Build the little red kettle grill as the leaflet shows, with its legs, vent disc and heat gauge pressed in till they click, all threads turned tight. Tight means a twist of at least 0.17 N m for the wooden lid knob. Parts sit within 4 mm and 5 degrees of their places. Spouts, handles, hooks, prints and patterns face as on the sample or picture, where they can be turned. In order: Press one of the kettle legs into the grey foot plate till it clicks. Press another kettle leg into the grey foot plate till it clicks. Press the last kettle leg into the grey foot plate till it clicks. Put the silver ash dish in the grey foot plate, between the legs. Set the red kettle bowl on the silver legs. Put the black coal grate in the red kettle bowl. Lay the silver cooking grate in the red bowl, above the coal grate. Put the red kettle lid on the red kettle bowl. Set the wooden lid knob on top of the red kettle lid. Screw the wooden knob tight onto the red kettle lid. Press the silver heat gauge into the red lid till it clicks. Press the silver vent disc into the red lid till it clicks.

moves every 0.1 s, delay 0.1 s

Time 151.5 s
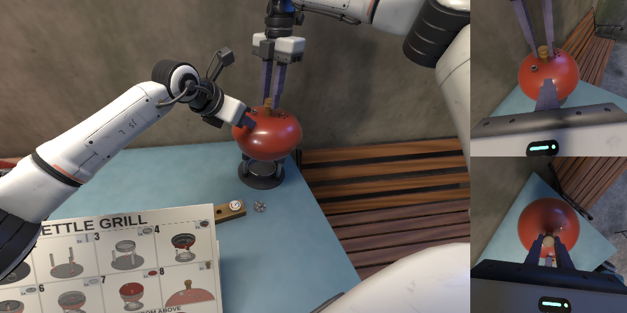C540 R526561386500600500553500415029e569505326 L513568372555563555571500430000e433547277 E473540

R500501502500554500500
R500501502500554500500
R500501502500554501500
R500501502500550500500
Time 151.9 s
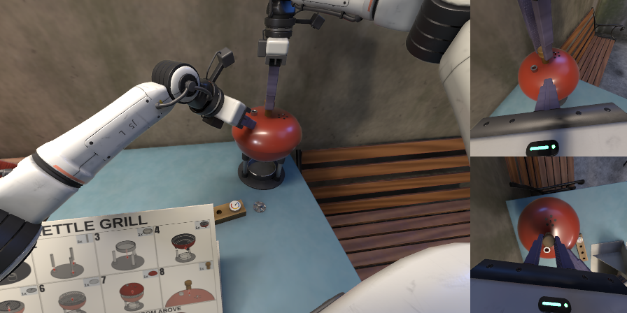C540 R526561386500600500464500407029e568503325 L513569372555563555571500430000e433548277 E473540

R500501502500531500500e497495497
hold
hold
hold
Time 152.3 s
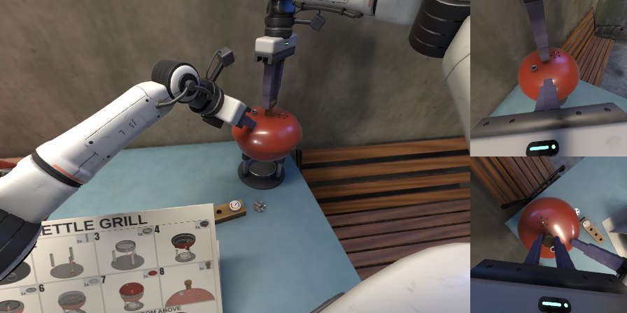C540 R526561386500600500440500420029e567502324 L513568372555563555571500430000e433547277 E473540

R500500502500500501510
R500500502500500500507
R500500502500500500500
hold
hold
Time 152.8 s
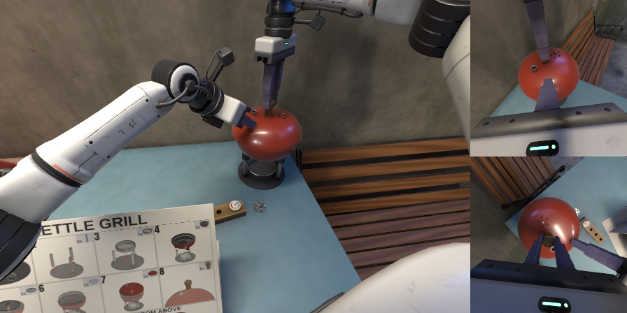C540 R526561386500600500440500420036e567502324 L513568372555563555571500430000e433547277 E473540

hold
R501502501500488500500
R501502501500466500500
R501502501500451500500
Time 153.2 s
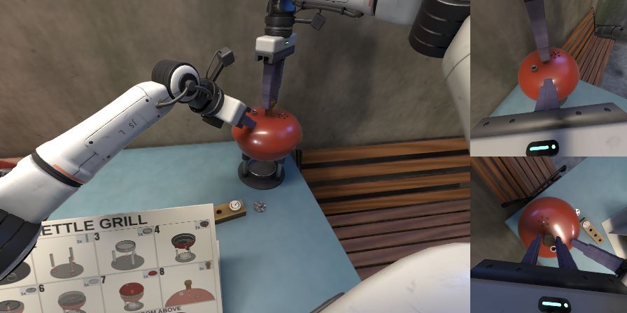C540 R526560386500600500452500412036e568502324 L513568372555563555571500430000e433547277 E473540

R500502501500447500500
R500501501500446500500
R500501502500446500500
R501502502500446500500
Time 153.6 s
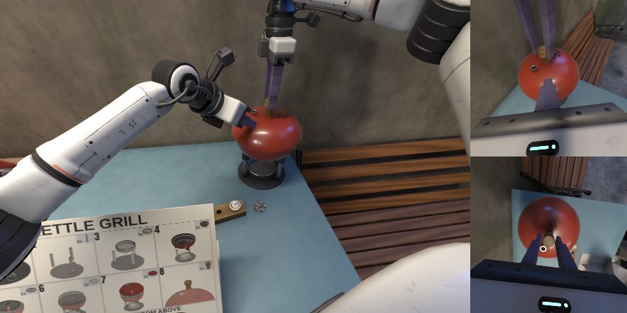C540 R526560386499600500521500402036e569504325 L513568372555563555571500430000e433547277 E473540

R501502501500446500500
R500501501500446500500e500501501
R500501502500447500500
R500501502500447500500
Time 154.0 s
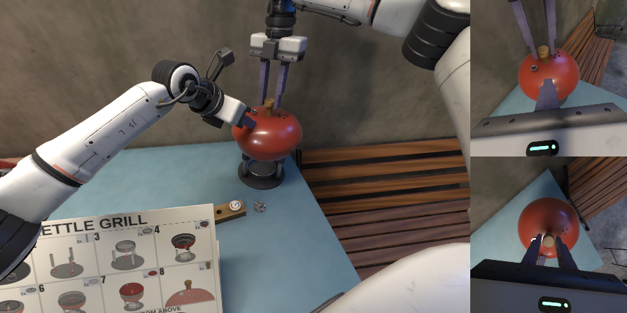C540 R526561386500600500591500459036e569506326 L513569372555563555571500430000e433547277 E473540

R501502501500446500500
R501501501500446500500
R501501502500446500500
R500501502500446500500
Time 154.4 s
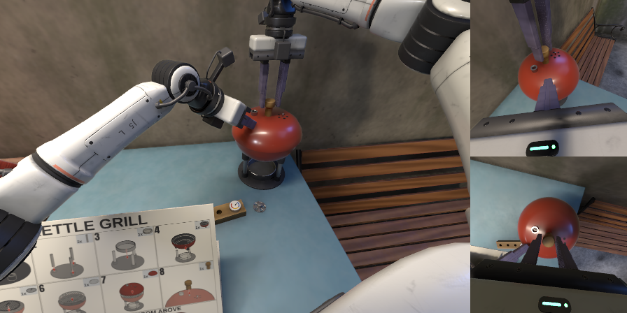C540 R526561386500600500592500539036e570508327 L513569372555563555571500430000e433547277 E473540

R500501501500446500500e500500500
R500502501500447500500
R500501501500447500500
R501501502500446500500
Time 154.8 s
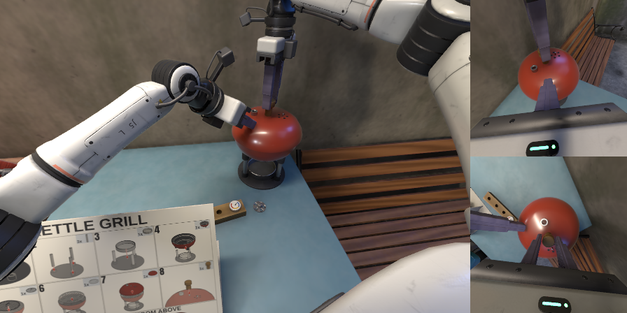C540 R526561386500600500535500594036e570509327 L513568372555563555571500430000e433547277 E473540

R500501502500446500500
R500502501500446500500
R500502501499446500500
R501501501499446500500
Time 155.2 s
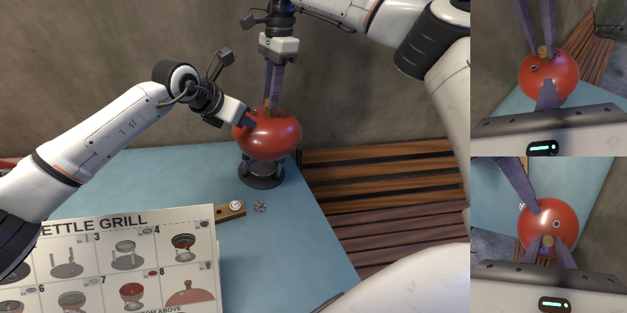C540 R526561386500600500454500589036e570511328 L513568372555563555571500430000e433547277 E473540

R500501502500446500500e499499500
R500501502500447500500
R500501501500447500500
R501502501500446500500
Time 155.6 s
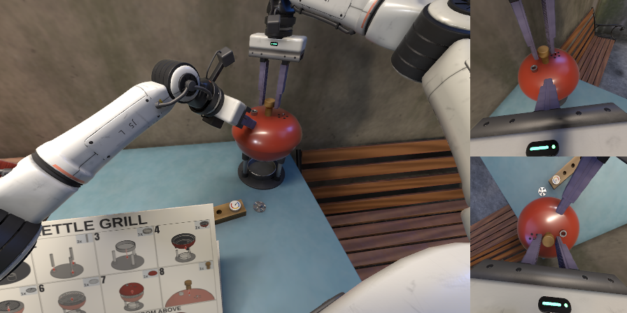C540 R526561386500600500407500537036e570511328 L513568372555563555571500430000e433547277 E473540

R501501502500446500500
R501501502500459500500
R500501501500480500500
hold
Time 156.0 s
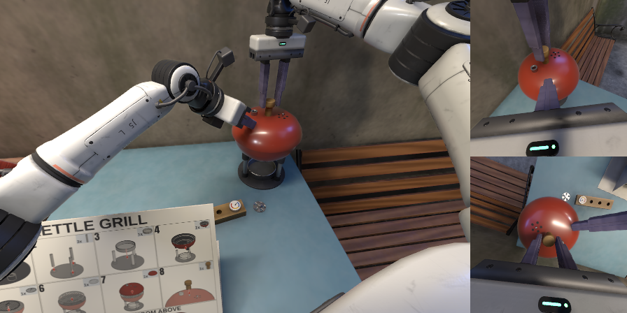C540 R526561386499600500408500461036e570513328 L513568372555563555571500430000e433547277 E473540

hold
R500501501500501500464
hold
hold
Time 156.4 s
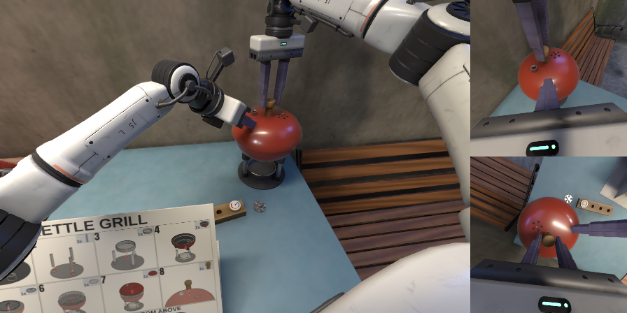C540 R526561386500600500409500460036e570513328 L513568372555563555571500430000e433547277 E473540

hold
R500502502
hold
hold
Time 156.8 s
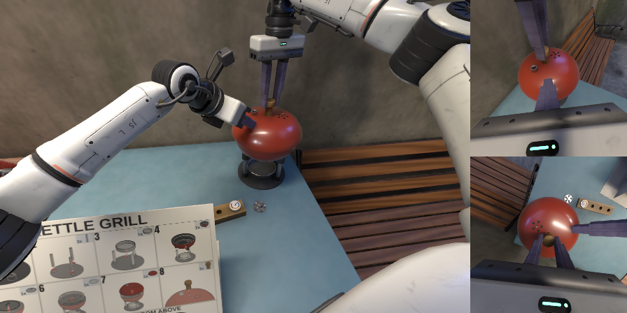C540 R526561386500600500408500460029e570513328 L513569372555563556571500430000e433547277 E473540

hold
R500502502499523500500
R500502502499545500500
R500502502500553500500e500495498
R500502502500554500500
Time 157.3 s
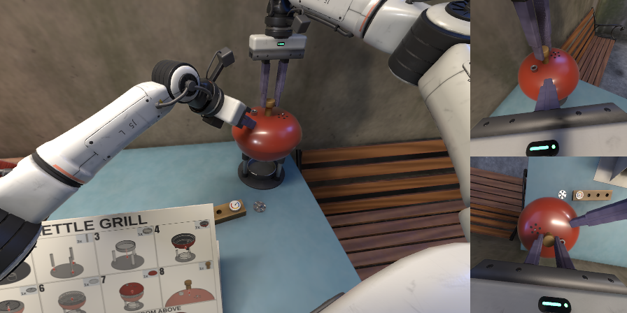C540 R526561386500600500400500492029e570513328 L513569372554563556571500430000e433547277 E473540

R500502502499554500500
R500502502500554500500
R500502502500554500500
R500502502500554501500
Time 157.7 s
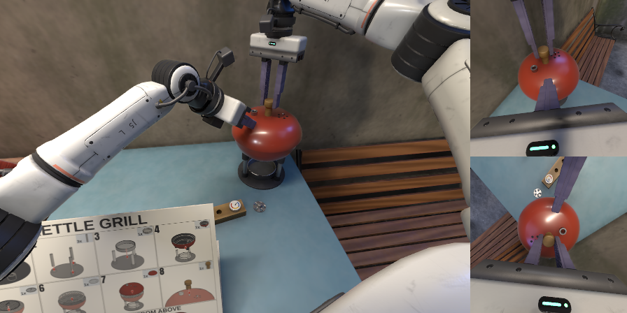C540 R526561386500600500434500575029e570511328 L513568372555563556571500430000e433547277 E473540

R500502502500553501500e500494499
R500501502500553500500
R500501502500554500500
R500501502500554501500
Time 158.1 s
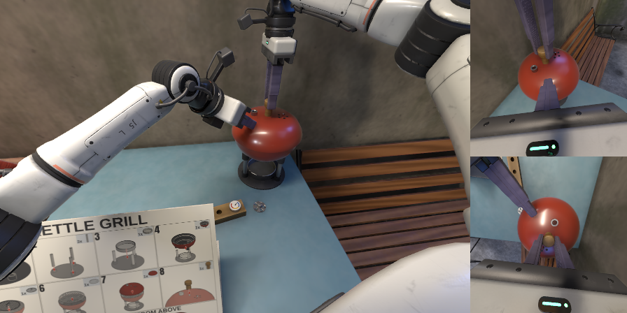C540 R526561386500600500510500599029e570509327 L513569372555563556571500430000e433548277 E473540

R500501502500554501500
R500501502500554500500
R500501502500554500500
R500501502500553501500
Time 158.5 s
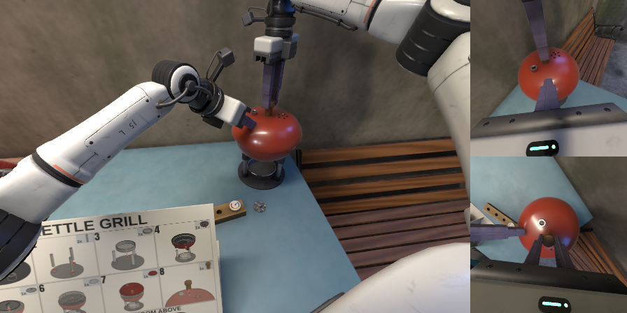C540 R526561386500600500580500560029e569508327 L513569372555563556571500430000e433548277 E473540

R500501502500553500500e499494497
R500501502500554500500
R500501502500554500500
R500501502500554500500
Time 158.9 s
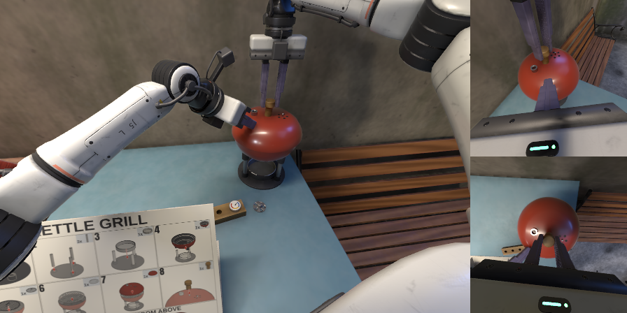C540 R526561386500600500598500482029e569506326 L513569372555563556571500430000e433548277 E473540

R500501502500554500500
R500501502500554500500
R500501502500554500500
R500501502500553500500e499493496
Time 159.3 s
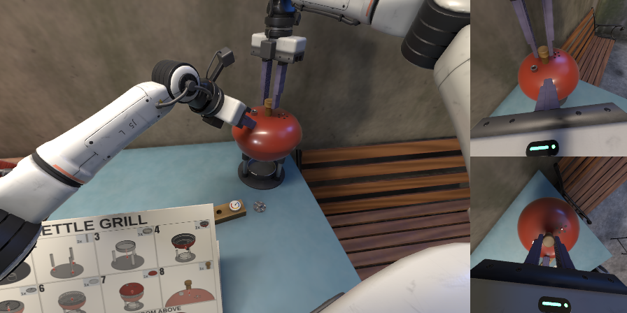C540 R526561386500600500553500415029e569505326 L513569372555563555571500430000e433547277 E473540

R500501502500553500500
R500501502500554500500
R500501502500554500500
R500501502500550500500
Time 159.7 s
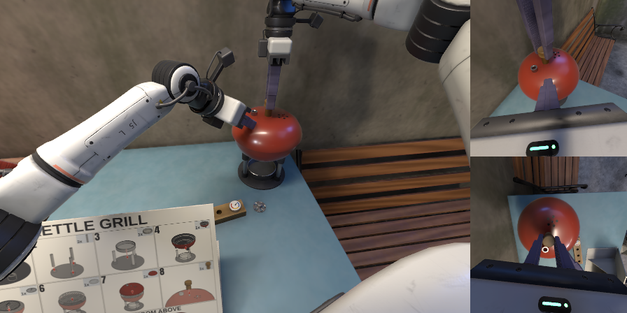C540 R526561386500600500475500403029e568503325 L513569372555563555571500430000e433548277 E473540

R500501502500531500500
R500501502500511500500
hold
hold
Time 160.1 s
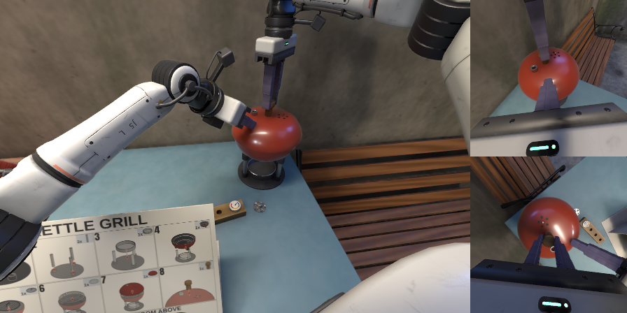C540 R526561386500600500440500420029e568502324 L513569372555563555571500430000e433548277 E473540

R500501502500499500510
R500501502500499500507
hold
hold
hold
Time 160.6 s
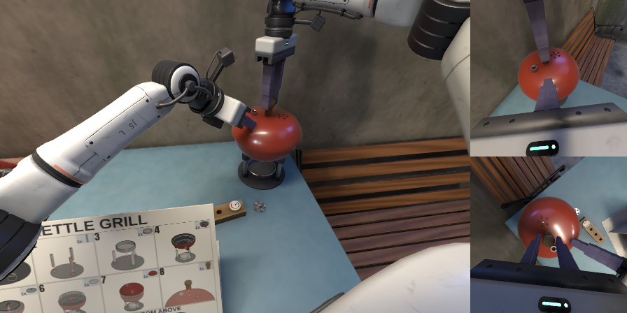C540 R526561386500600500440500420036e568502324 L513569372555563555571500430000e433548277 E473540

hold
R501501501500496500500
R501501501500477500500
R500501501500457500500
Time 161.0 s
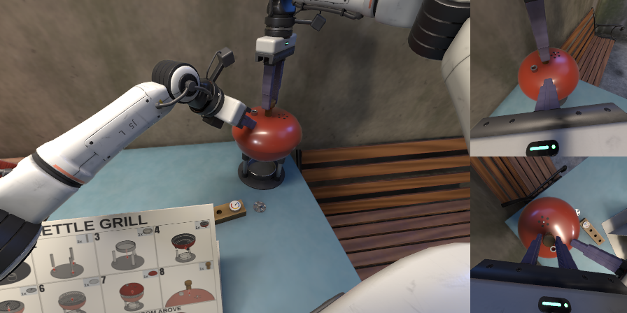C540 R526561386500600500454500411036e568503324 L513569372555563555571500430000e433548277 E473540

R500502501499448500500
R501502501500446500500
R501502502500446500500e502502500
R500501501500446500500
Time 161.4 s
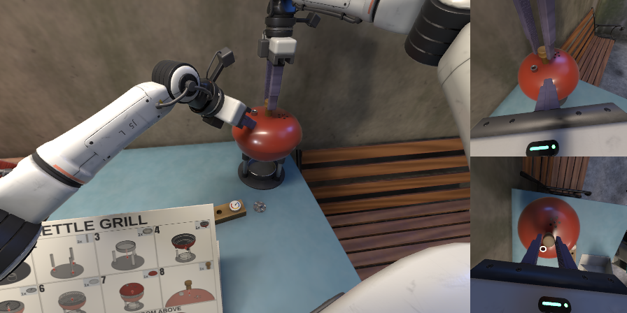C540 R526561386500600500532500405036e569505325 L513569372555563555571500430000e433548277 E473540

R499501501500446500500
R500501502500447500500
R501501502500447500500
R501502502500446500500
